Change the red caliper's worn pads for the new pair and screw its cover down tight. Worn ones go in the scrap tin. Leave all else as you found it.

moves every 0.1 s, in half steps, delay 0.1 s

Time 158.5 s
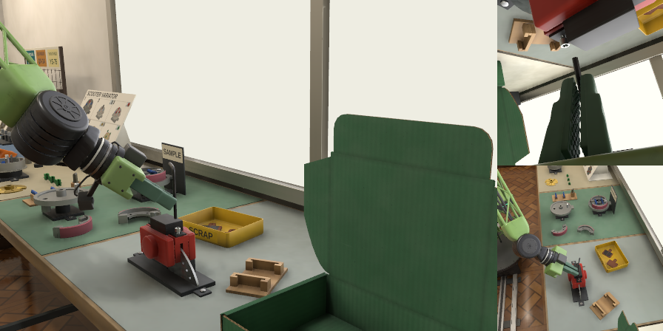C512 R470563467573562530464497593004e341450480

hold
R500502500
hold
hold
hold
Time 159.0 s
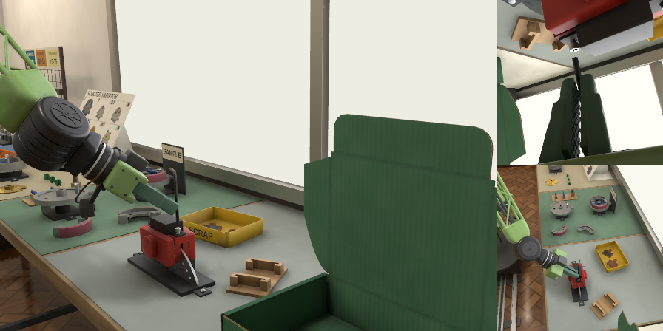C512 R470565466573561529463500593004e342451479

R500502500
R499504502500502500500
R499506502
R499504502500504500500
R500506500
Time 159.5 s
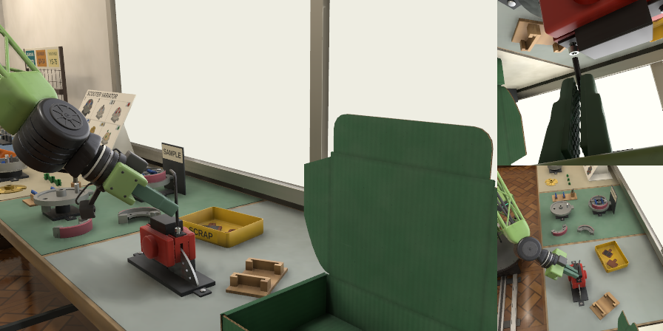C512 R470566466574561528464500593004e342451480

R499506502
R500508500
R500506500
R500506500
